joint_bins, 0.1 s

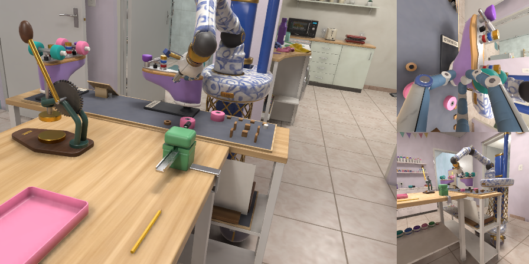R joints 14 54 26 75 -40 109 -143, 455 -101 977, -68 -45 -57, -73 46 50, 20, tips 0 -23 146, 16 5 148, -13 6 148. Torso joints 542. Base. Camera 1567 248 1246, -90 -22 -39, -27 96 10

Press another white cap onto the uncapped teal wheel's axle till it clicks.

130 127 128 129 128 129 125 9 128 128 128 128 128 128 128 128 128 128 128 128 128
